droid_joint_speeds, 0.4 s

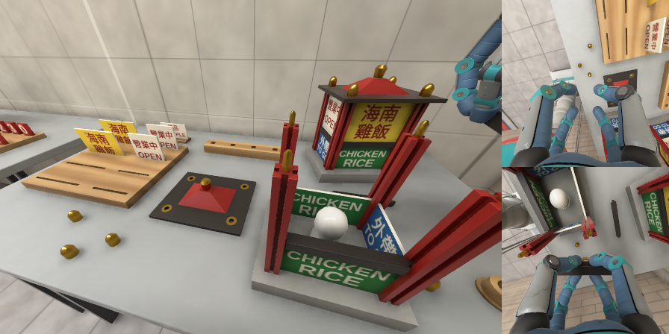R joints 102 59 -89 119 -76 76 -42, 388 -170 259, 1 1 -100, 49 -87 0, 21, tips 0 -17 123, 17 0 123, 0 18 123, -18 0 123. L joints 84 116 -69 138 -66 87 76, 263 400 318, -1 -1 -100, 83 56 -1, 36, tips 0 25 123, 25 0 123, 0 -25 123, -25 0 123. Torso joints 418. Base. Head 15 35. Camera 162 23 307, 79 21 -57, 26 -97 0

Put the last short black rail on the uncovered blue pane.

[0.11, -0.15, 0.08, 0.08, 0.09, 0.04, -0.36, 0.95, 0.000, 0.000, 0.000, 0.000, 0.000, 0.000, 0.000, 0.000, 0.000, 0.000, 0.000, 0.000, 0.00, 0.00, 0.00, 0.00, 0.00, 0.00, 0.00, 0.71, 0.000, 0.000, 0.000, 0.000, 0.000, 0.000, 0.000, 0.000, 0.000, 0.000, 0.000, 0.000, -0.001, 0.000, 0.000, 0.000, 0.00, 0.00]
